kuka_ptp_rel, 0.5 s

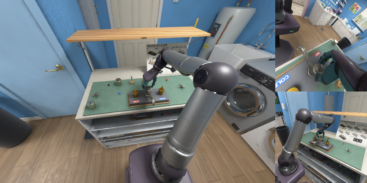R joints 36 29 35 79 17 92 -116, 487 -1 128, 1 1 -100, -38 93 0, 40, tips 15 19 124, 24 74 125, 7 74 125, -10 40 66, -21 39 59. Torso joints 553. Base. Head -7 46. Camera 22 142 580, 69 -9 -72, -13 -99 0

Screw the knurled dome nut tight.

PTP_REL {A1 0.03, A2 0.06, A3 0.24, A4 -0.17, A5 -0.41, A6 0.34, A7 -0.26}
GRIP(39.7)
